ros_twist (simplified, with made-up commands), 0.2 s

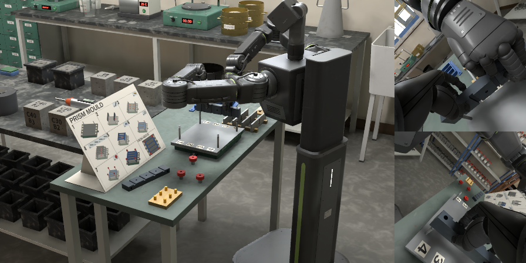R 297 120 940, 0 0 -100, -36 93 0, 14, tips 11 26 104, 14 53 105, 6 53 105, -8 36 47, -18 35 43. L 389 155 940, -1 0 -100, -36 93 0, 14, tips 13 -26 104, 25 -52 105, 2 -52 105, -8 -34 48, -18 -34 43. Base. Camera -1261 1658 1815, 69 -60 -41, -66 -75 -1

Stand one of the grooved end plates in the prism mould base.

right_twist: {linear: {x: -0.001, y: -0.002, z: 0.001}, angular: {x: 0.00, y: 0.00, z: 0.00}}
right_gripper: {position: 0.000}
right_thumb: {thumb_x: 0.000, thumb_y: 0.000, thumb_z: 0.000}
right_index: {index_x: 0.000, index_y: 0.000, index_z: 0.000}
right_middle: {middle_x: 0.000, middle_y: 0.000, middle_z: 0.000}
right_ring: {ring_x: 0.000, ring_y: 0.000, ring_z: 0.000}
right_little: {little_x: 0.000, little_y: 0.000, little_z: 0.000}
left_twist: {linear: {x: -0.001, y: -0.002, z: -0.003}, angular: {x: 0.00, y: 0.00, z: 0.00}}
left_gripper: {position: 0.001}
left_thumb: {thumb_x: 0.000, thumb_y: 0.000, thumb_z: 0.000}
left_index: {index_x: -0.004, index_y: 0.006, index_z: -0.005}
left_middle: {middle_x: 0.000, middle_y: 0.000, middle_z: 0.000}
left_ring: {ring_x: 0.000, ring_y: 0.000, ring_z: 0.000}
left_little: {little_x: -0.002, little_y: -0.005, little_z: 0.001}
cmd_vel: {linear: {x: 0.000, y: 0.000}, angular: {z: 0.00}}
